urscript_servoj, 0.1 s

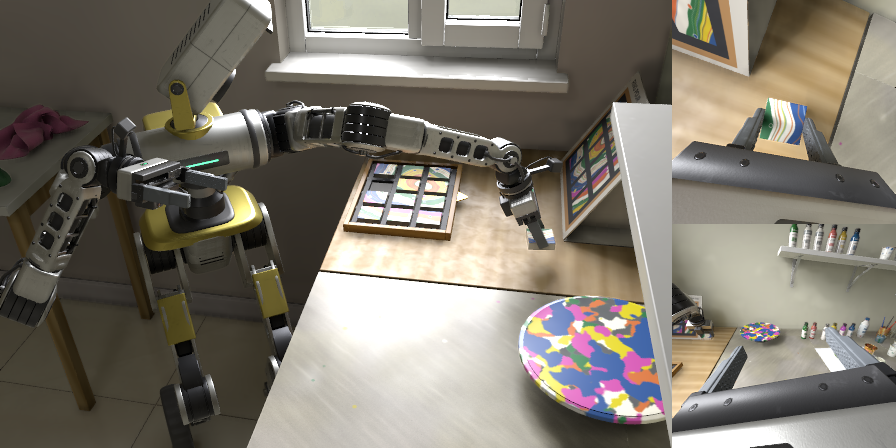R joints 64 31 -24 130 -121 68 9, 433 -43 372, 65 76 -7, 74 -60 31, 110. L joints 114 9 113 86 76 44 -29, 405 637 71, 20 40 -90, 89 -45 0, 53. Torso joints 257. Base. Camera 1419 -150 946, -79 26 -56, 35 94 -6
servoj([1.1145, 0.5441, -0.4164, 2.2706, -2.1187, 1.1923, 0.1534]) # right
rq_move(0) # right
servoj([1.9830, 0.1607, 1.9703, 1.4928, 1.3229, 0.7593, -0.5050]) # left
rq_move(132) # left
set_torso([0.257])
set_base([0.000, 0.000, 0.0000])

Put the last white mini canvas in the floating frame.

servoj([1.1122, 0.5446, -0.4167, 2.2723, -2.1199, 1.1910, 0.1530]) # right
servoj([2.1074, 0.1624, 2.0143, 1.6796, 1.4034, 0.7073, -0.8379]) # left
rq_move(139) # left
